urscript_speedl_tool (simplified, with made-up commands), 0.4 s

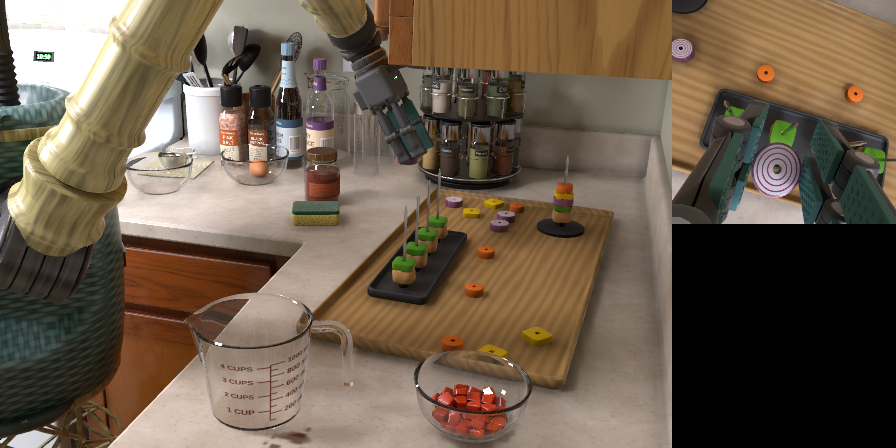R 133 366 1343, 47 86 -18, -36 0 -93, 35. Base. Camera 1490, 0 36 93, 100 0 0

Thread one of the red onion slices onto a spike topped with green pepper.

speedl(in_tool([-0.006, 0.220, 0.004, 0.00, 0.00, 0.00]), a=5)
rq_move(186)
set_base([0.000, 0.000, 0.000])
